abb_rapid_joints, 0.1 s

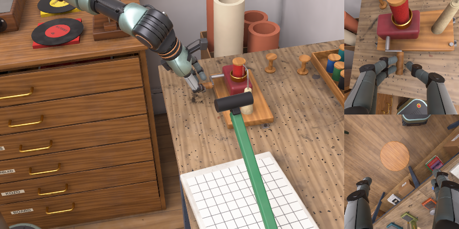R joints 57 0 58 0 -116 -90, 656 -237 1163, 0 0 -100, 0 100 0, 126, tips 0 -75 146, 12 74 147, -12 74 147. L joints -11 40 95 10 -74 141, 416 552 925, 20 46 -86, 69 -69 -20, 19, tips 0 18 146, 12 -17 147, -12 -18 147. Torso joints 887. Camera 951 -201 1624, -49 57 -66, 80 60 -7
T_ROB_R: MoveAbsJ [57.3,0.0,58.3,0.0,-115.7,-90.0], vmax, fine, tool0;
T_ROB_R: g_MoveTo 126.1;
T_ROB_R: Set_thumb [0.0,-74.9,145.6];
T_ROB_R: Set_index [11.5,73.6,146.7];
T_ROB_R: Set_middle [-11.5,73.6,146.7];
T_ROB_L: MoveAbsJ [-10.5,39.7,95.0,9.9,-73.9,141.5], vmax, fine, tool0;
T_ROB_L: g_MoveTo 18.7;
T_ROB_L: Set_thumb [0.0,18.1,145.7];
T_ROB_L: Set_index [11.5,-17.0,146.8];
T_ROB_L: Set_middle [-11.5,-18.4,147.2];
Set_torso [887.1];

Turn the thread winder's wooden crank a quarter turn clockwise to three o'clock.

T_ROB_L: MoveAbsJ [-11.0,40.2,96.6,10.2,-75.0,142.1], vmax, fine, tool0;
T_ROB_L: g_MoveTo 57.2;
T_ROB_L: Set_thumb [0.0,38.6,145.8];
T_ROB_L: Set_index [11.5,-37.4,146.8];
T_ROB_L: Set_middle [-11.5,-39.9,146.2];
